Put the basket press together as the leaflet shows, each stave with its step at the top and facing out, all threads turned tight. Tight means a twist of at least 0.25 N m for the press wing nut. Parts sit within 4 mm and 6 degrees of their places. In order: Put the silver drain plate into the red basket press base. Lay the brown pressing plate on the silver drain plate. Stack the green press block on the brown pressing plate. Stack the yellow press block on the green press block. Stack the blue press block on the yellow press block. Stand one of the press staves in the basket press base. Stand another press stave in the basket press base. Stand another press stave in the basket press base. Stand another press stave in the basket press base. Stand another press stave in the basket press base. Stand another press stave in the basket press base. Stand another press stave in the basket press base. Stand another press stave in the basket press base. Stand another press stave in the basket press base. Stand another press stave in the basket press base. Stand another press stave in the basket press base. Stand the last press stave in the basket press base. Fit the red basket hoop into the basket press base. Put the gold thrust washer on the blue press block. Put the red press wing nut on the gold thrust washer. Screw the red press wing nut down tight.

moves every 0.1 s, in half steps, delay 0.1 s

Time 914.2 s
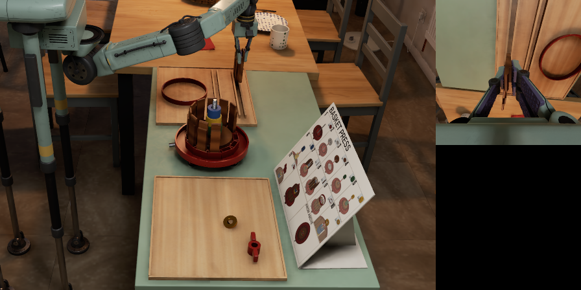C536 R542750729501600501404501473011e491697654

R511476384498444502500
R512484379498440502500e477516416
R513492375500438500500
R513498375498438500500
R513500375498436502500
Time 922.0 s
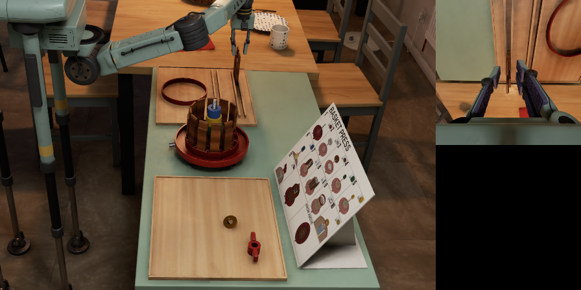C536 R540756755500600500400500493031e496703676

R500546500
R500544500
R500536500
R500524500500500500469
R500512500
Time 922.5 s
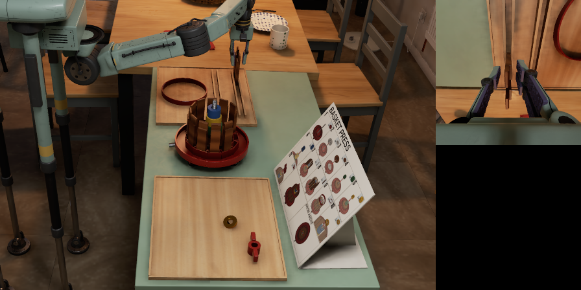C536 R540766755500600500400500493031e497707675

R500506500
hold
hold
hold
hold
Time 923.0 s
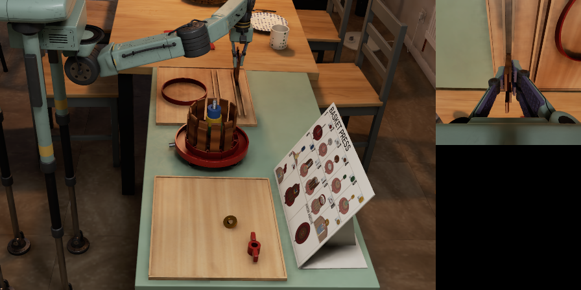C536 R540767755500600500400500493011e497708675

hold
R500486500
R500470498
R500450498
R501438494500496500500
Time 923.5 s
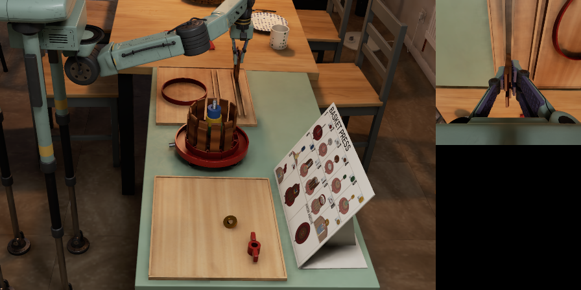C536 R540761754500600500400500493011e496705675

R501440478500484500500
R502456456500472500500
R505468430500456500500
R506476412498442500500
R506478396498432502500
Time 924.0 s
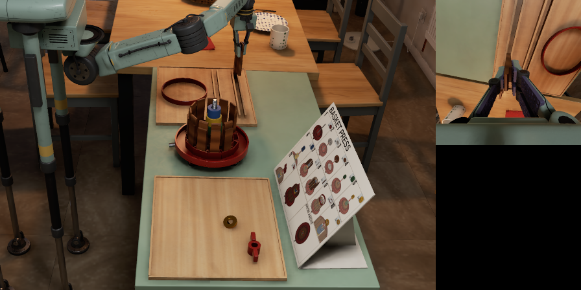C536 R540749740501600500408501461011e494700663

R505480384500424502500
R506488382500422502500
R506494376498418500500e478522404
R506498376498418500500
R506500376498418502500
